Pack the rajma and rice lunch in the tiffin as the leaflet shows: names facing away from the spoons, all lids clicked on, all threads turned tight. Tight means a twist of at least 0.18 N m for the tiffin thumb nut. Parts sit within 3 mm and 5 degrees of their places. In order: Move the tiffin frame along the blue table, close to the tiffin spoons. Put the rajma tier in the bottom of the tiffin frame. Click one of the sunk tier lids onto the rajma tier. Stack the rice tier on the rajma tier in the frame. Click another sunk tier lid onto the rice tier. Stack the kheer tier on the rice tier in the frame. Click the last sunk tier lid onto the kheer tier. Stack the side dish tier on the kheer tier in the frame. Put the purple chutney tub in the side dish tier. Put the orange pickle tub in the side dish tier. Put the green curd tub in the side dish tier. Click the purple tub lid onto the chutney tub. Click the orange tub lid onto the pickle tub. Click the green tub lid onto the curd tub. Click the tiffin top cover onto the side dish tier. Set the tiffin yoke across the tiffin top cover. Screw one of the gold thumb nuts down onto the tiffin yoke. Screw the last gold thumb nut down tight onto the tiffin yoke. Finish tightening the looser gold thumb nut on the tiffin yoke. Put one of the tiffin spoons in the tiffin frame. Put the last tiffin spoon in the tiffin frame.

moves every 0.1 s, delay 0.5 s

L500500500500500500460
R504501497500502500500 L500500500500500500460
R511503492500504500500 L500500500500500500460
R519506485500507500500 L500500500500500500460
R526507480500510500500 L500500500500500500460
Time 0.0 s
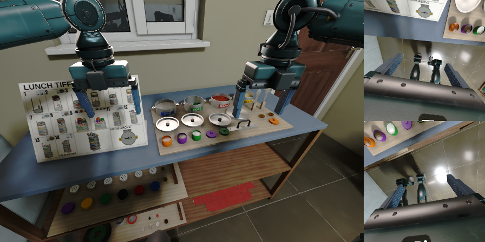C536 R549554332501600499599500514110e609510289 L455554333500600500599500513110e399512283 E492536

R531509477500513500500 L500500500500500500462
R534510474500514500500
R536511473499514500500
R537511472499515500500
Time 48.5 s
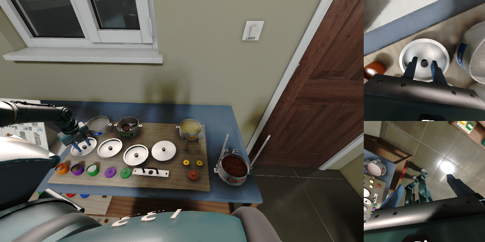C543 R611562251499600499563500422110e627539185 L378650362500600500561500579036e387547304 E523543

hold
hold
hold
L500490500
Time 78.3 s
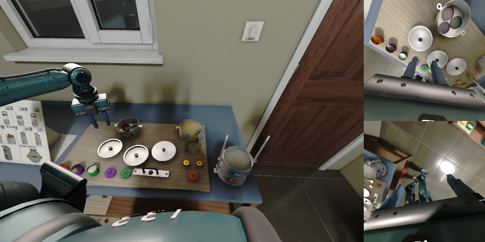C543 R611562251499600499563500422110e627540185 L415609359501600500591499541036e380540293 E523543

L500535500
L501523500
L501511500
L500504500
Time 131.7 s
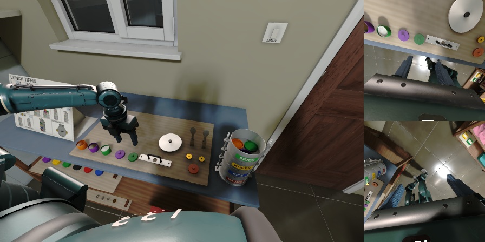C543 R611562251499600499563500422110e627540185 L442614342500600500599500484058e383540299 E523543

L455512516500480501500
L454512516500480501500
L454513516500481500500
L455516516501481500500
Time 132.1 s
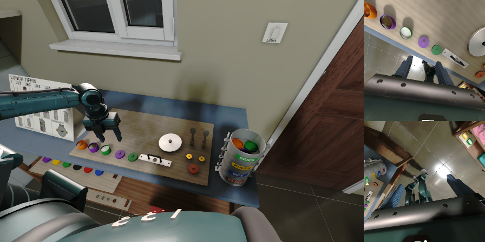C543 R611562251499600499563500422110e627540185 L423619349501600500599499512058e379542291 E523543

L462524514501484501500
L470529511500487501500
L482528507500492500500
L492522503
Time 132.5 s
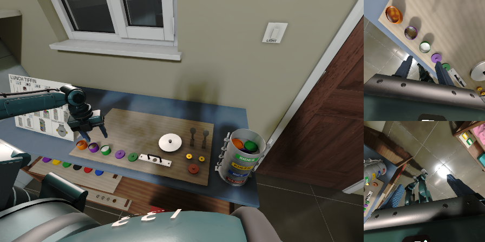C543 R611562251499600499563500422110e627540185 L403624356501600500591499540058e379542290 E523543

L498512501
L500504500501500501500
hold
hold
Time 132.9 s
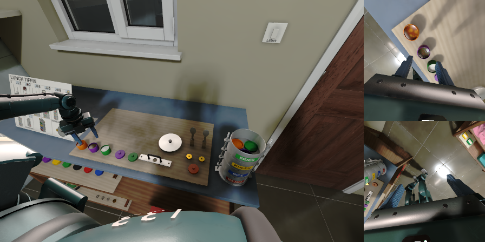C543 R611562251499600499563500422110e627540185 L390635361501600500582500557058e382543296 E523543

hold
hold
hold
L500505500
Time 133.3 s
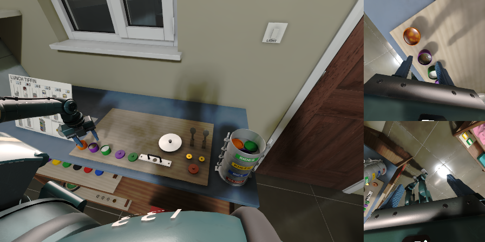C543 R611562251499600499563500422110e627540185 L390638361500600501582500558058e382543297 E523543

L501511501
L501514501
L501513501
L500512500
L500510500
L500506500
hold
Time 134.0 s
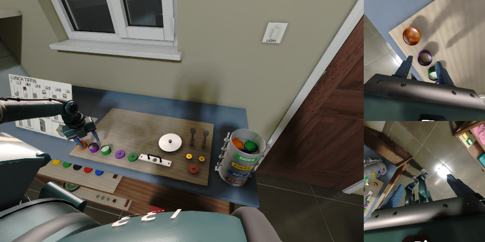C543 R611562251499600499563500422110e627540185 L390641361500600501582500558058e384544299 E523543

hold
L500500500499500500460
L500500500499500500460
L500500500500500500460
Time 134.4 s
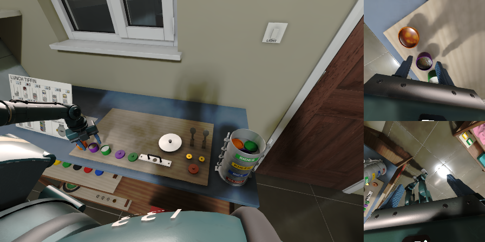C543 R611562251499600499563500422110e627540185 L390646361500600501581500558058e385545301 E523543

L500500499500500500460
L500500500500500500490
L500500500500500500490
L500500500500500500490
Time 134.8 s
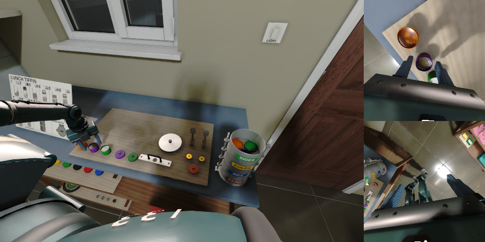C543 R611562251499600499563500422110e627540185 L390646361500600500582500558048e386546302 E523543

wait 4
L500489500
L500477500
L500464501
L500456500500500499500
L500449500
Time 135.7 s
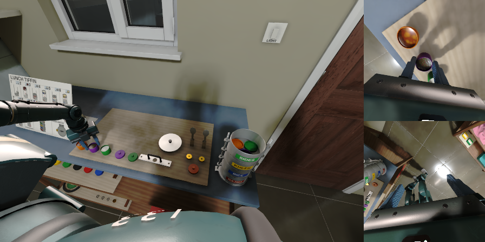C543 R611562251499600499563500422110e627540185 L390646361500600500581500558041e385545302 E523543

L500446500
L501446500
L501446500
L500445500
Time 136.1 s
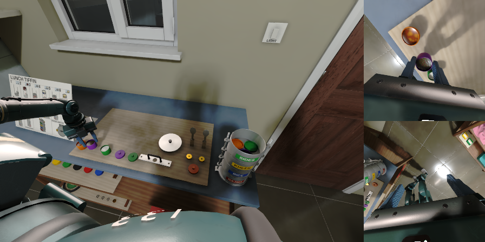C543 R611562251499600499563500422110e627540185 L390635361500600500582500558041e381543295 E523543

L500445500
L504447500
L510450498499502500500
L525461495499504500500
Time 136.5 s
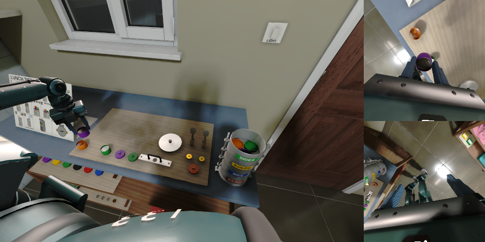C543 R611562251499600499563500422110e627540185 L390612361501600500582499558041e377541288 E523543

L541475492500506500500
L550488490500507500500
L553497488500508500500
L554501488499508499500
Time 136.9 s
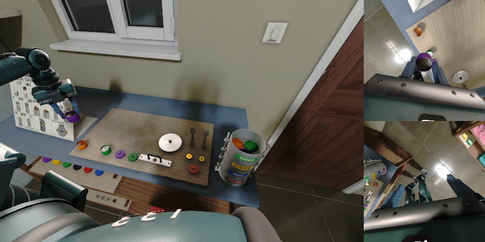C543 R611562251499600499563500422110e627540185 L391589361501600500582499558041e377540287 E523543

L555501488499508499500
L555500489500507499500
Re500501500 L554499489500508500500e512491520
L553500488500508500500
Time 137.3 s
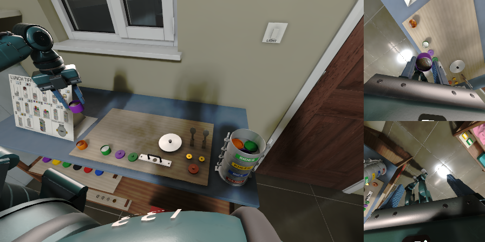C543 R611562251499600499563500422110e627540185 L408580357500600500586500550041e378539290 E523543

L554499488500508499500
L554501487499507499500
L554499489500507499500e526489529
L554499489500508500500e530487530
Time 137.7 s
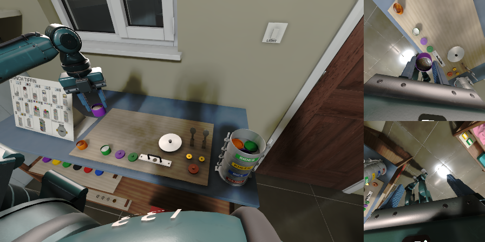C543 R611562251499600499563500422110e627540185 L431580352500600500592500540041e382537297 E523543

L554499488500508500500e532488529
L554500488500508499500e535490528
L553500488500508499500e537491526
L553500488500508500500e541491525
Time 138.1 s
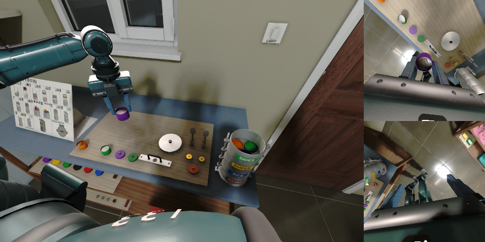C543 R611563251499600499563500422110e627540185 L454580347500600500596500530041e391533309 E523543

L554500488500507500500e544492523
L554499488500507499500e547493520
L554499489500508499500e549495517
L554500489500508499500e550494513
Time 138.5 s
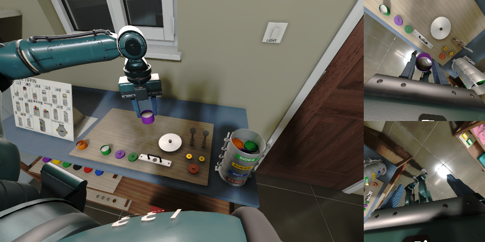C543 R611562251499600499563500422110e627540186 L477580342500600500598500518041e407528321 E523543

L554500488500508500500
L553499488500508500500
L553499488500508499500
L553500488501508499500
